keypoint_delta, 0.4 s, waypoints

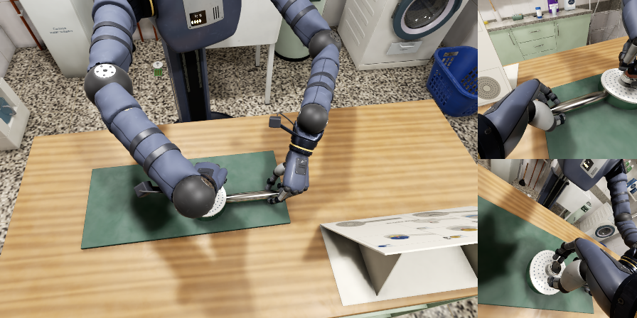R -72 671 339, 1 100 1, 9 -1 100, 36, tips 15 21 125, 24 73 125, 6 72 126, -10 40 66, -21 40 59. L 95 720 363, -49 87 -7, -15 0 99, 11, tips 14 -29 124, 15 -66 125, 6 -45 63, -10 -43 56, -22 -41 51. Camera 747, 2 84 55, 100 -2 0

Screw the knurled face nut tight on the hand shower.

R500500501500500509497501489t500506500i500496501m500495500l500500500 L500500500502500489499500511t501486496i502515495m500501501r500500500l501501501
